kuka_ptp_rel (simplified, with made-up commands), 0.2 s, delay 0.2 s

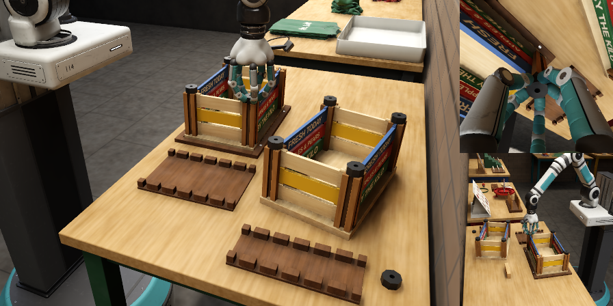R joints -17 29 107 0 44 119, 555 147 161, 0 -1 -100, -21 -98 1, 25, tips 0 -20 146, 19 -10 146, 18 13 146, -6 19 146, -19 -4 145. Torso joints 723. Base. Camera 866 -762 558, -32 80 -51, 93 38 0

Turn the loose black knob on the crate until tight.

PTP_REL {A1 0.00, A2 0.05, A3 -0.07, A4 0.05, A5 0.07, A6 0.36}
GRIP(13.3)
SET_thumb({thumb_x 0.0, thumb_y -16.1, thumb_z 8.0})
SET_index({index_x 20.1, index_y -10.8, index_z 12.1})
SET_middle({middle_x 21.9, middle_y 14.2, middle_z 13.1})
SET_ring({ring_x -9.3, ring_y 20.0, ring_z 12.1})
SET_little({little_x -19.1, little_y -1.2, little_z 10.1})
